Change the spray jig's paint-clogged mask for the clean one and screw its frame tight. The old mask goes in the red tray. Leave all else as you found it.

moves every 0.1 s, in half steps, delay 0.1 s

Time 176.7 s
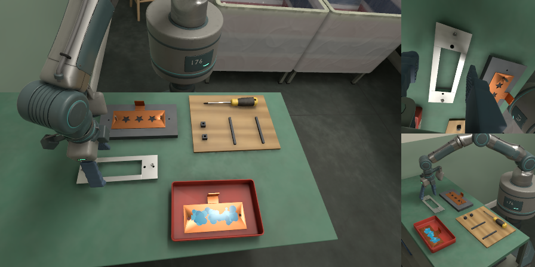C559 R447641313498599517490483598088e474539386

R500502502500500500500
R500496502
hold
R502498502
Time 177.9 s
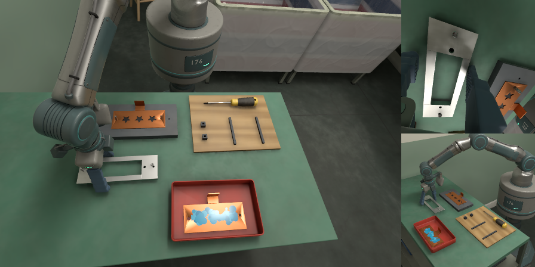C559 R447651313498599517490483598088e473544383

hold
hold
hold
R502496502500500500460
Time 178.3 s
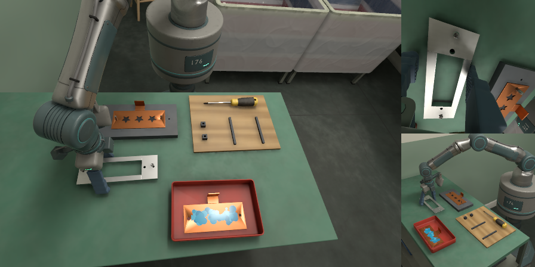C559 R447652312498599517490483598088e473545383

R502496502500500500460
R502496502498500500460
R500496504498500500460
R500496504500500500490
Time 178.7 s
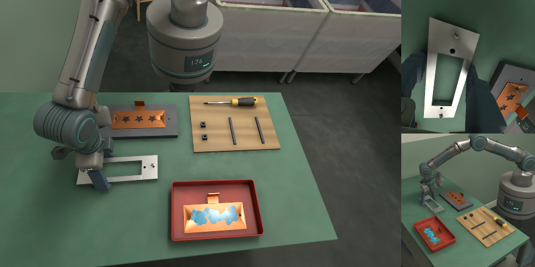C559 R447652312498599517490483598075e473545383

R500496502500500500490
R502496502500500500490
hold
hold
hold
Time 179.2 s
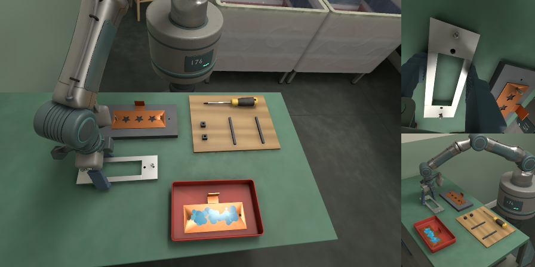C559 R447652312498599517490483598075e473545383

hold
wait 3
R502494504
hold
hold
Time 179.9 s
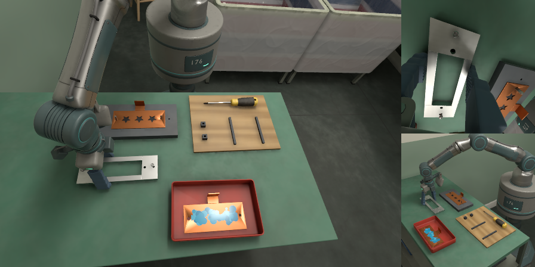C559 R447652312498599517490483598075e473545383

hold
R500482502
R500468502
R502446502
R503432508
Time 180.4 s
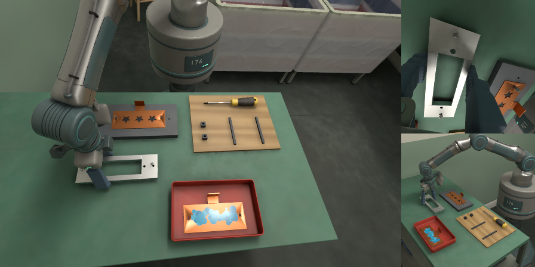C559 R447649312498598517490483598075e473544383

R507430535
R513444568
R519464594
R520482606
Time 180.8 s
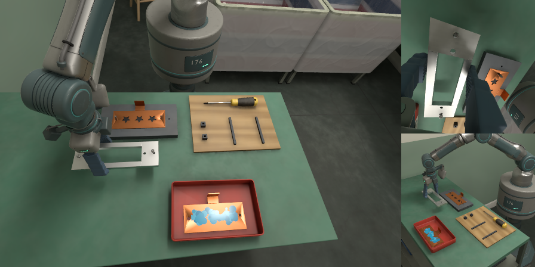C559 R448637319498599517490483598075e475530390

R519492610
R521494609500502498500
R522494605
R519498594
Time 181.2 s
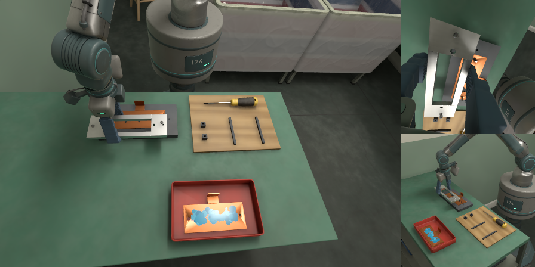C559 R452635342498599516490484598075e478513404

R513510559
R506520525
R501516506
hold
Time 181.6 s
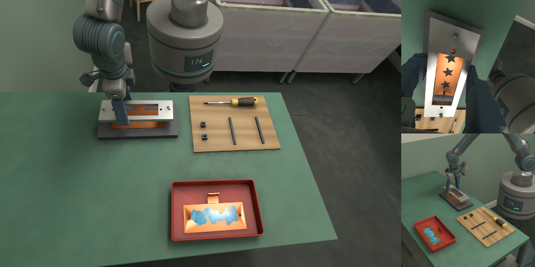C559 R455638355498599517491483598075e479508410

hold
R500494502
hold
hold
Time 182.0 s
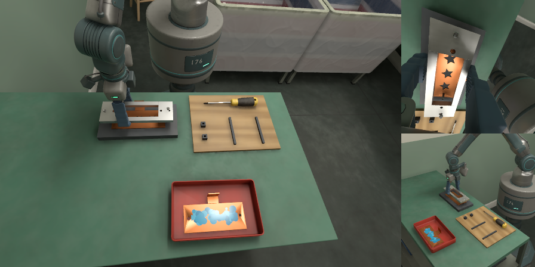C559 R455639356498599517491483598075e478508409

hold
R500496500
hold
hold
hold
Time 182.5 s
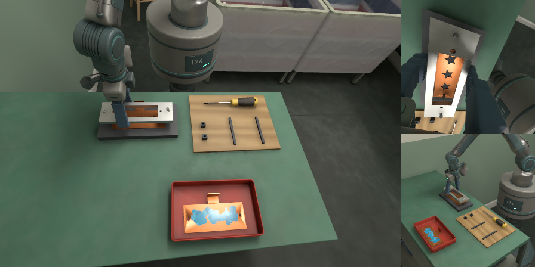C559 R455639355498599517491483598075e478509409

R502498502
R502502502
R502506502
R502506502
R502506502
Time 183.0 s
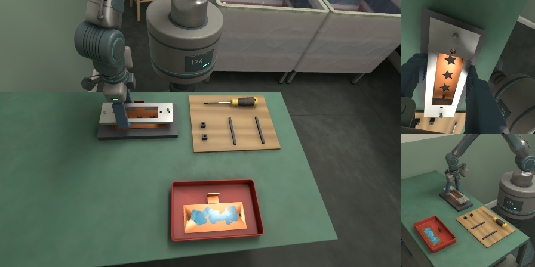C559 R455640355498599517491483598075e478509408

R502506502
R500506502
R500506502
R502508502
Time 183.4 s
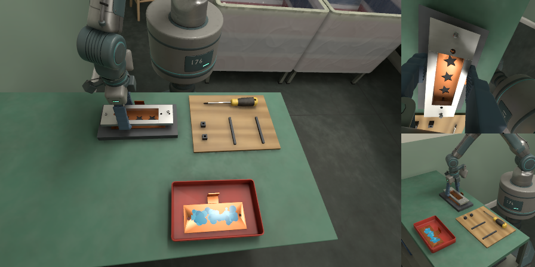C559 R455643355498599517491483598075e478510407

R502508502
R502506502
R500504502
R500504502
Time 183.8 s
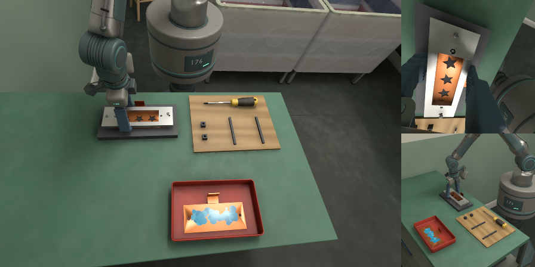C559 R455645355498599517491483598075e477512406

R502506502
R502504502
R500496502
R502496502
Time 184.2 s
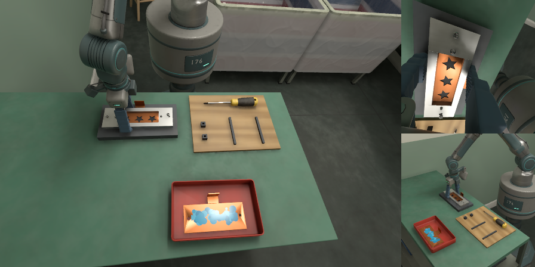C559 R455646355498599517491483598075e477512405

hold
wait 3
R500498502500500500515
hold
hold
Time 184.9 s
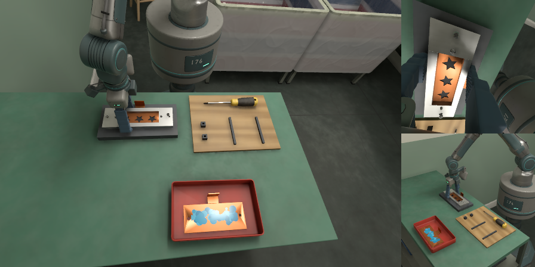C559 R455646355498599517491483598081e477512405

R502498502
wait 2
R501490506
R499482508
R499470506
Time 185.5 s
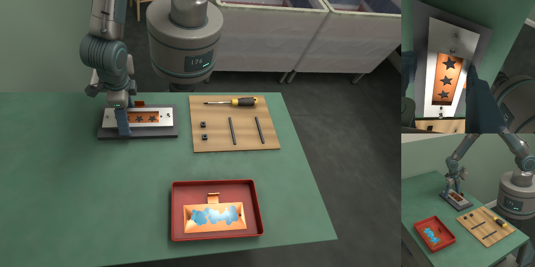C559 R455646355498599517491483598090e477512405

R506462503500500500485
R528458499502500500500
R555462495506500501463
R577478493508500501500
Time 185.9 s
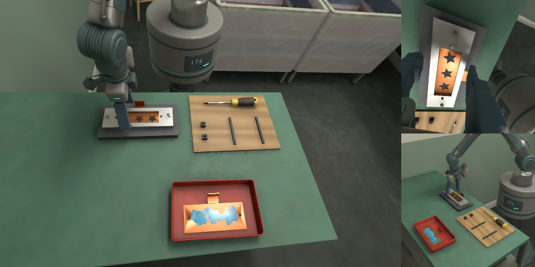C559 R457639356498598517491483598075e480508409

R589496492510500501470
R593502491510500501500
R591502490510498501478
R579502493508498501500
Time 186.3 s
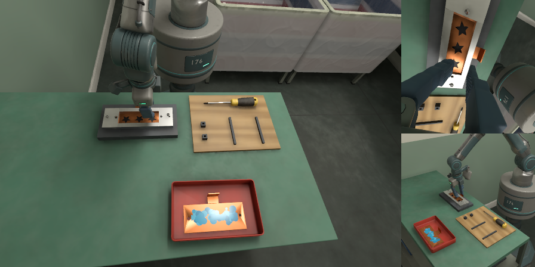C559 R475637353497597524491476597030e489509406

R561502496506500499500
R536510500
R514514501
R504510502500500500500
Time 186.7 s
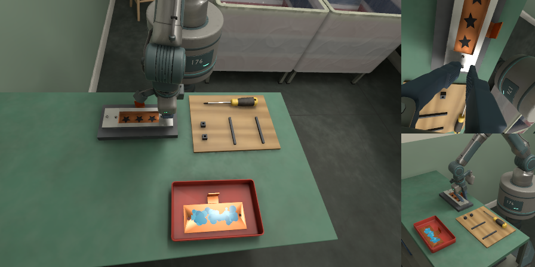C559 R489638352497596529490471595016e496511402

hold
hold
hold
hold
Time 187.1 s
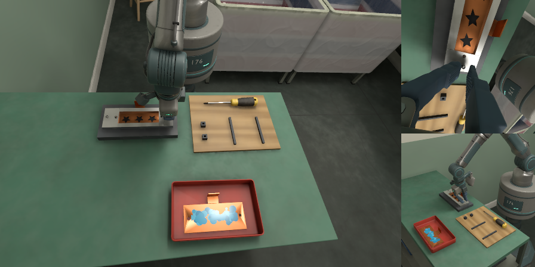C559 R489640352497596529490471595016e496512401

hold
hold
hold
hold
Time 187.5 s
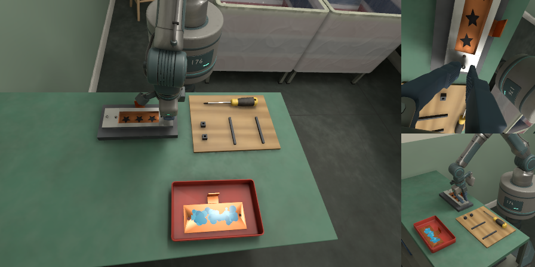C559 R489640352497596529490471595016e496512402

hold
hold
hold
hold
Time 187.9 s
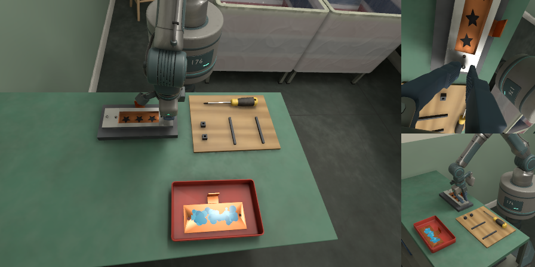C559 R489640352497596529490471595016e496512402

R500498502500500500497
R500502500
R500504500500500500496
R500506500
